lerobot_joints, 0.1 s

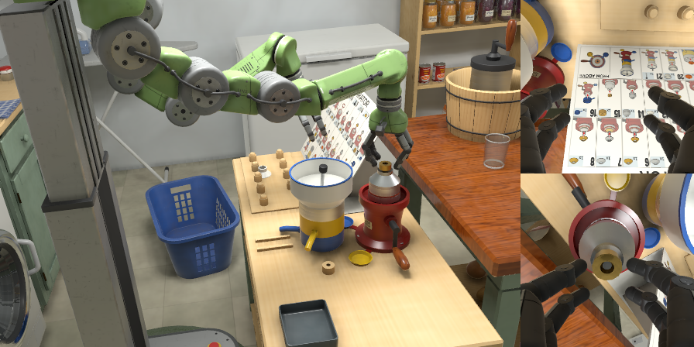R joints -16 51 8 40 143 118 10, 667 -13 232, 3 6 -100, -84 54 0, 42, tips 19 -29 146, 18 29 146, -18 29 147, -18 -29 146. L joints 0 -21 58 84 135 127 45, 519 198 258, 34 0 -94, 1 100 0, 88, tips 18 52 146, 18 -52 147, -18 -52 147, -18 52 147. Torso joints 771. Base. Camera 222 -1206 856, 8 88 -46, 99 -13 -7
{"right_j1.pos": -16.4, "right_j2.pos": 51.1, "right_j3.pos": 7.7, "right_j4.pos": 39.7, "right_j5.pos": 143.1, "right_j6.pos": 117.7, "right_j7.pos": 9.8, "right_grip.pos": 33, "right_thumb_x.pos": 18.6, "right_thumb_y.pos": -29.0, "right_thumb_z.pos": 146.1, "right_index_x.pos": 18.4, "right_index_y.pos": 28.9, "right_index_z.pos": 146.3, "right_middle_x.pos": -18.4, "right_middle_y.pos": 28.6, "right_middle_z.pos": 146.5, "right_ring_x.pos": -18.4, "right_ring_y.pos": -29.0, "right_ring_z.pos": 146.3, "left_j1.pos": -0.1, "left_j2.pos": -20.7, "left_j3.pos": 58.2, "left_j4.pos": 83.9, "left_j5.pos": 134.9, "left_j6.pos": 126.8, "left_j7.pos": 44.7, "left_grip.pos": 70, "left_thumb_x.pos": 18.2, "left_thumb_y.pos": 51.9, "left_thumb_z.pos": 146.3, "left_index_x.pos": 18.4, "left_index_y.pos": -52.0, "left_index_z.pos": 146.8, "left_middle_x.pos": -18.4, "left_middle_y.pos": -51.5, "left_middle_z.pos": 146.8, "left_ring_x.pos": -18.4, "left_ring_y.pos": 51.9, "left_ring_z.pos": 146.7, "t1.pos": 770.7, "forward.pos": 0.0, "left.pos": 0.0, "turn_left.pos": 0.0}

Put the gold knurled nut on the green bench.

{"right_j1.pos": -16.3, "right_j2.pos": 52.1, "right_j3.pos": 5.3, "right_j4.pos": 41.3, "right_j5.pos": 141.9, "right_j6.pos": 116.8, "right_j7.pos": 39.0, "right_grip.pos": 33, "right_thumb_x.pos": 18.6, "right_thumb_y.pos": -29.1, "right_thumb_z.pos": 146.1, "right_index_x.pos": 18.4, "right_index_y.pos": 28.7, "right_index_z.pos": 146.3, "right_middle_x.pos": -18.4, "right_middle_y.pos": 28.0, "right_middle_z.pos": 146.3, "right_ring_x.pos": -18.4, "right_ring_y.pos": -29.0, "right_ring_z.pos": 146.3, "left_j1.pos": -0.1, "left_j2.pos": -20.7, "left_j3.pos": 58.2, "left_j4.pos": 83.9, "left_j5.pos": 134.9, "left_j6.pos": 126.8, "left_j7.pos": 44.7, "left_grip.pos": 70, "left_thumb_x.pos": 18.1, "left_thumb_y.pos": 51.9, "left_thumb_z.pos": 146.3, "left_index_x.pos": 18.4, "left_index_y.pos": -52.2, "left_index_z.pos": 146.8, "left_middle_x.pos": -18.4, "left_middle_y.pos": -51.7, "left_middle_z.pos": 146.9, "left_ring_x.pos": -18.4, "left_ring_y.pos": 51.7, "left_ring_z.pos": 146.7, "t1.pos": 770.7, "forward.pos": 0.1, "left.pos": -0.1, "turn_left.pos": 0.0}
